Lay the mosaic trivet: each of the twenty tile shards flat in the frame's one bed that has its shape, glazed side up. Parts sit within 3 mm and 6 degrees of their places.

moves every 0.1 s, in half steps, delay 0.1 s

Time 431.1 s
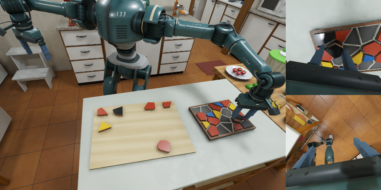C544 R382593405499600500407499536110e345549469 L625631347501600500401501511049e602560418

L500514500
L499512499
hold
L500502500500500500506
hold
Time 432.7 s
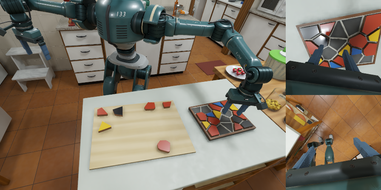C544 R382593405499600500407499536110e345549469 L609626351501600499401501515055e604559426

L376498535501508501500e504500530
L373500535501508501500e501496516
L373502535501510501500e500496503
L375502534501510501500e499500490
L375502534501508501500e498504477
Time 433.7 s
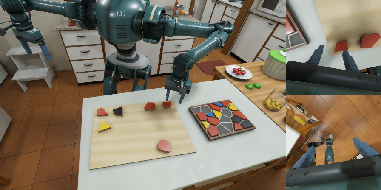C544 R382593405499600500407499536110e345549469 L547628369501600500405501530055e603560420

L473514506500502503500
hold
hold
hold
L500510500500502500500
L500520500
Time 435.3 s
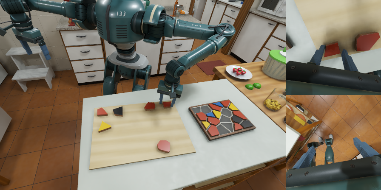C544 R382593405499600500407499536110e345549469 L542637370500600499405500532049e601561413

L500500500
L500500500500500500497
hold
L500500500500500500497
hold
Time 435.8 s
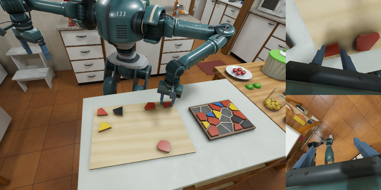C544 R382593405499600500407499536110e345549469 L542637370500600499405500532043e601561413

L500498500
L500488500
L501474499
L510460499
L524452496
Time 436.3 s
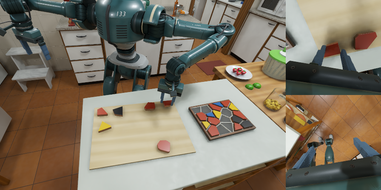C544 R382593405499600500407499536110e345549469 L543632370500600499405500532043e602560415

L547456491501498499500
L567466486501496499500
L588480482500494500500e510498557
L601492481500492500500e507502554
L605506480500492500500
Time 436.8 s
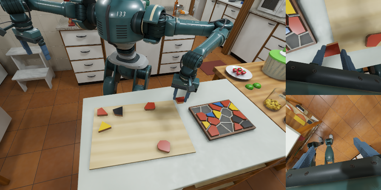C544 R382593405499600500407499536110e345549469 L562624366500600500404500528043e604559428

L602516480500494500500
L578524484500496500500
L548526490
L521516496
L507506499
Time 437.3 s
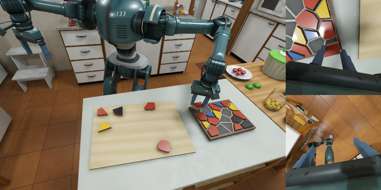C544 R382593405499600500407499536110e345549469 L580629362499600500403499525043e605558432

hold
L500500500501498499500
hold
L499500501500500500500
hold
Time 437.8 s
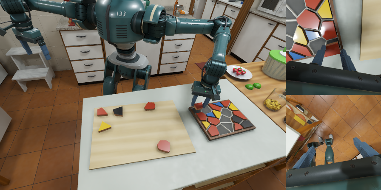C544 R382593405499600500407499536110e345549469 L580629362500600500403500524043e605558432

L500500500
L499506499497500500500
L497516497496500498500
L499522499
L500522500
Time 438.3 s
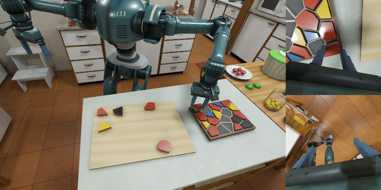C544 R382593405499600500407499536110e345549469 L579632362501600498403501524043e604558432

L500518500
L500514500
L499510499
L500504500500500500506
L500500500
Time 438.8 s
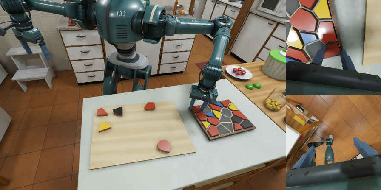C544 R382593405499600500407499536110e345549469 L579636362501600498403501524044e604558431

hold
hold
L500498500
L500490500
L497478500
L489470497e501508504
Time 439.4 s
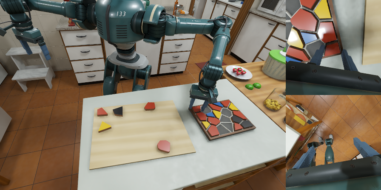C544 R382593405499600500407499536110e345549469 L579633362501600498403501524049e604557431

L473468492500500500509
L447472485500498500500
L421478478
L399486472500496500500
L383492470
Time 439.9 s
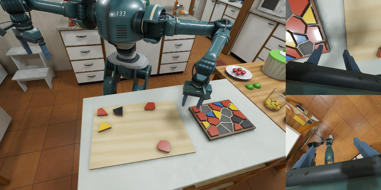C544 R382593405499600500407499536110e345549469 L563627358501600498403501522058e603559422

L378496467501496501500
L378498467503496500500
L378500467500496500500
L378500467500496500500
L376500466
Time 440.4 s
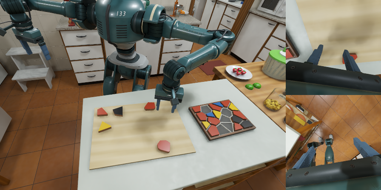C544 R382593405499600500407499536110e345549469 L533626350501600499402501519058e595562399

L376500466501496501500
L378500467e409508410
L378500467499496501500e404502420
L378500464499496501500
L376502466500496500500
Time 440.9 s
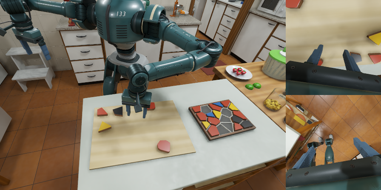C544 R382593405499600500407499536110e345549469 L500626342500600500401500516058e572565374

L376508466
L381512467499498501500
L410518475499498501500
L445520483499498501500
L476514492
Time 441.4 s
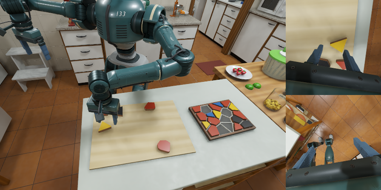C544 R382593405499600500407499536110e345549469 L470630334501600500401501513058e541569361

hold
hold
hold
L501502499
hold
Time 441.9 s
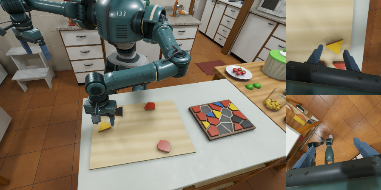C544 R382593405499600500407499536110e345549469 L470630334500600500401500513058e540569361

L501512499
L499522499
L499530499
L499530499
L500520500
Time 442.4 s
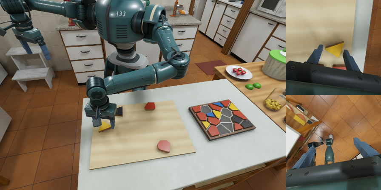C544 R382593405499600500407499536110e345549469 L470635333500600500401500513058e540571361

L500508500500500500497
hold
hold
hold
hold
L500498500500500500497
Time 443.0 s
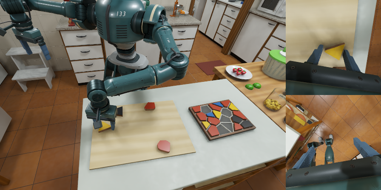C544 R382593405499600500407499536110e345549469 L470637333500600500401500513055e540572361

hold
L500500500499500501497
hold
L500500500500500500497
L500500500
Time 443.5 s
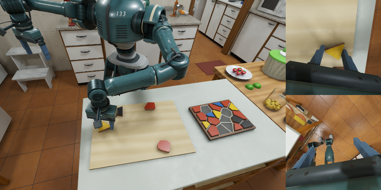C544 R382593405499600500407499536110e345549469 L470637333500600499401500513047e540572361

L500500500500500500497
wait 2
L500498500
L500488500
L503474500
L513460502500502500500
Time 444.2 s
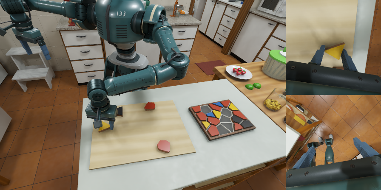C544 R382593405499600500407499536110e345549469 L470635333500600499401500513047e541571361

L528452501500508500500
L557454501500516500500
L582462502501524499500
L606476504501530499500
L620488504500536500500e601484542
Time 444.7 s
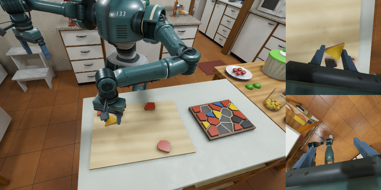C544 R382593405500600500407499536110e345549469 L484625334500600499404500527047e556566365

L629498505500538500500e603488554
L629500505500538500500e595490559
L629500505501538499500
L629500505501538499500
L629500505501538499500
